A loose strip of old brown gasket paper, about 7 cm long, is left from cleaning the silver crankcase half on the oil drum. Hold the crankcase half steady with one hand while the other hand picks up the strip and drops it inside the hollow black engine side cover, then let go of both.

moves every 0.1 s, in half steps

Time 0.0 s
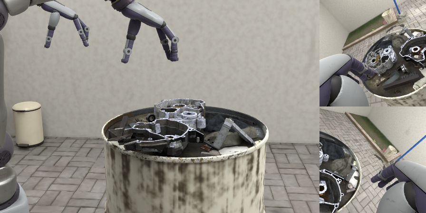C516 R493542531500600499596500528106t516488636i528615637m506616638r482616634 L423543607499600501404500472106t517512636i528385637m506384638r482384634

hold
Rm500498500
Rm500480500r501490502
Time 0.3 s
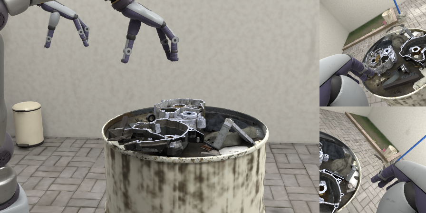C516 R493542531500600499596500528106t516488636i528615637m506615638r482616634 L423543607499600501404500472106t517512636i528385637m505384638r482384634

Rm500458495r504459498
Rm500437476r506432479
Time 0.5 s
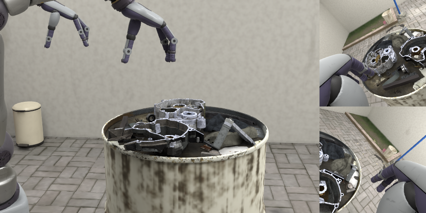C516 R493542531500600500596500528100t516488636i528615637m505593638r484599636 L423543607499600501404500472106t517512636i528385637m506384638r482384634

Rm500443461r505434459
Rm500467468r503462465
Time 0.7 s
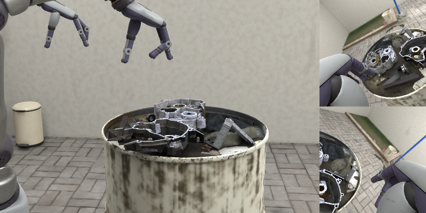C516 R493542531500600500596500528077t516488636i528615637m506548616r488547615 L423543607499600501404500472106t517512636i528385637m505384638r482384634

Rr501485476
Rm500497495r500495488
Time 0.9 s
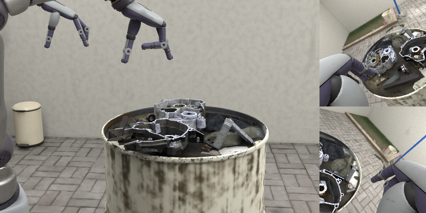C516 R493542531500600500596500528072t517488636i528615637m506537600r489534596 L423543607499600501404500472106t517512636i528385637m505384638r482384634

Ri500499500r500497493 Li500501500r500501500
R500506513501500498500t500506501i499494501 L509504505501502498500t500494501i499506501m500506500r501506500
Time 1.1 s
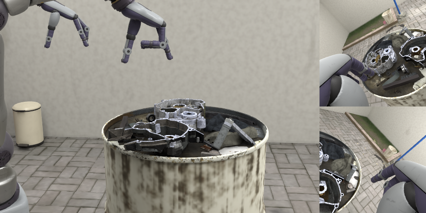C516 R493542531500600500596500528071t517488636i528614637m506536599r489531589 L423543607499600501404500472106t517512636i528386637m505384638r482384634

R500514534501498496500t500511501i499489501 L522510511500504494500t500489501i499511501m500512500r501512500
R502522553500496494500t500513501i499487501 L536518520499508489500t500488501i499513500m500512500r501512500
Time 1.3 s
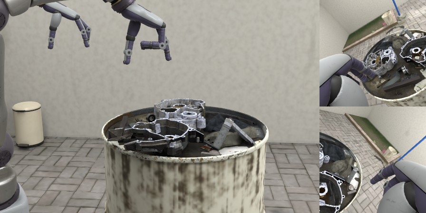C516 R493543534502600500596499528062t517494637i528608638m506536599r489531589 L426544608501600501404502474098t517506637i528392638m506391638r483391634

R503528568501496492500t500512500i499489500 L544524525501510485500t500488500i499511500m500512500r501512500
R504534579501496490500t500511500i499490500 L553530530499512483500t500489500i499510500m500512500r501512500
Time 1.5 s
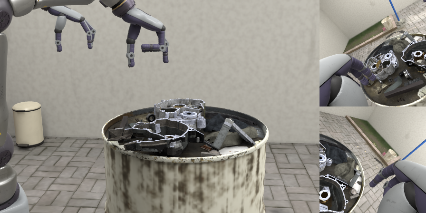C516 R493546541505600500595496530049t517502637i527600639m506536599r489531589 L431546611507600501403507478082t517498637i527400638m505398638r484398634

R504536583501496490500t500511500i499490500 L560532534500512481500t500489500i499511500m500512500r501512500
R506538586502494488500t500512500i499490500 L563536538499514479500t500489500i499511500m500512500r501512500
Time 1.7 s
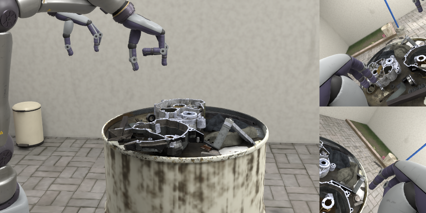C516 R494550551509600500595492531040t517509637i526594639m506536599r489531589 L437550615513599500402513482068t517491637i526407638m506407638r484407634

R505540588502494488500t500510500i499490500 L566538536499514477500t500490500i499511500m500512500r501512500
R505540588502494488500t500510500i499489500 L565536538501514477500t500491500i499510500m500506500r500505500
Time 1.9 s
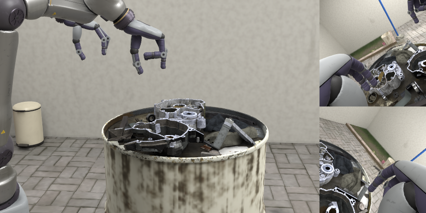C516 R495555561513599501593487533029t517516637i526587639m506536599r489531589 L445554619522598498403521488054t517484637i526414638m505414638r485414634

R506538584502496488500t500509500i499488500 L566538536501514479500t500492500i499506500m500505500r500505500
R508540585503496490500t500508500i500493500 L565540538499514479500t500497500i500503500m500503500
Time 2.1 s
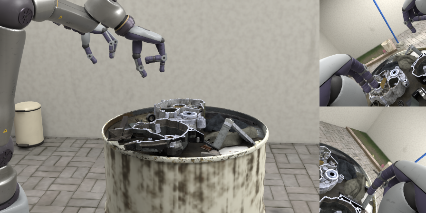C516 R496559570518598501592483534020t517522637i525579639m506536599r489531589 L453558622529596497404529493044t517479637i525419638m505417638r485417634

R510542585503494490500t500502499i499493498r500500499 L566540536499516477500t500501500i500502500m500501500
R510540585502494488500t501511497i499486496m500499496r500499496 L564540536501516477500t500496499i500503499m500502499
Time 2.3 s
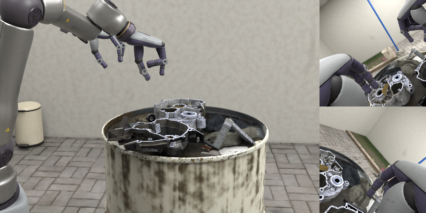C516 R497563580522598502591479536014t517525637i525575638m505536599r489531588 L460563626536593494407536499042t517479637i525420638m506419638r486419634

R512542586502494488500t500500499i500498500m500501500r500500499 L566542536501514479500t500498500i500500499m500501500
R512544584502494488500t500505499i500496499m500499498r500500499 L564542536499516479500i500499500
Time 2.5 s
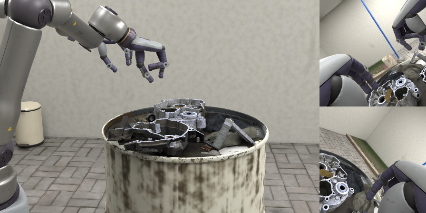C516 R498568589526596503589475538005t517530635i524568636m505536597r489530586 L468567631543590492410543504039t517476637i525422638m505420637r486419634

R516544581502496488500t499497502i500508502m500501502r500501502 L565542534499516477500
R518544581501496490500r500500502 L563544533501516477500
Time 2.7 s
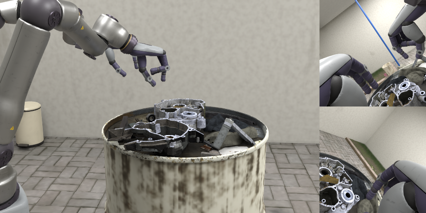C516 R500572598530595504587471539007t517530636i524570637m506536597r489531587 L475572634550586489414551508040t517477637i525420638m506420638r486419634

R519546582503494490500 L563546531501516479500
R523546579504494489500t500499500m500500501 L560544530499514479500
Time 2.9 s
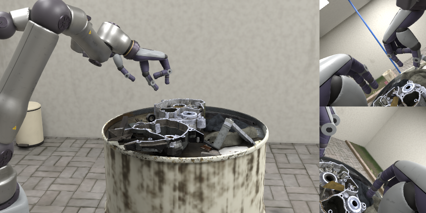C516 R503577608534594505585467541012t516527637i525575638m506537598r489531588 L482577638555582486419557514040t517477637i525420638m506420638r486419634

R524544573502494488500 L552544528498514480500
R526542568501496490500 L544542525499512483500
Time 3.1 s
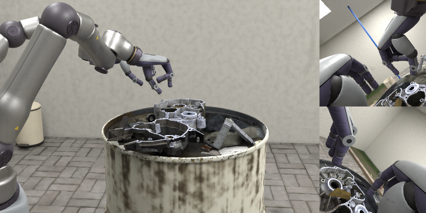C516 R505582616538592506583464543013t516527637i525576638m506537599r489530589 L488582641560578483424563517040t517477637i525420638m506420638r486419634

R528540557502496492500 L540540519499510485500
R526536549502498494500 L532536517500508487500
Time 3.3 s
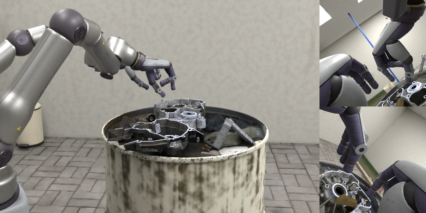C516 R508586621540591506582461543013t516527637i525576638m506537599r489530589 L492585642563575481427566520040t517477637i525420638m505420638r486419634

R524530542 L527532513499508489500
R521524532 L520528509499504491500
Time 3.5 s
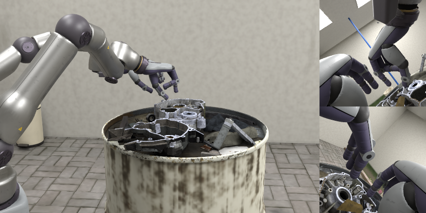C516 R511590628541591507581460544013t516527637i525576638m505537599r489530589 L496590644566572478432570522040t517477637i525420638m506420638r486419634

R521522526 L517526506
R514514515 L510514503
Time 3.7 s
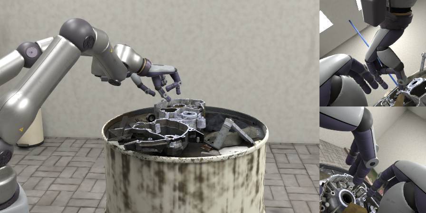C516 R514592631541591507581460543013t516527637i525576638m506537599r489530589 L498592645567570477433571522040t517477637i525420638m505420638r486419634

hold
hold
